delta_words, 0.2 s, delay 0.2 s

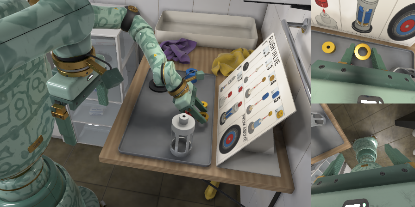R -135 380 394, 0 100 0, -38 0 -93, 110. L 168 656 696, 66 74 -14, -21 0 -98, 43. Base. Camera 1503, 0 65 76, 100 0 0

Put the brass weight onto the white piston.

R left 1 tipaway 0 L left 36 up 69 away 55 cw 9 close 10 B500500500
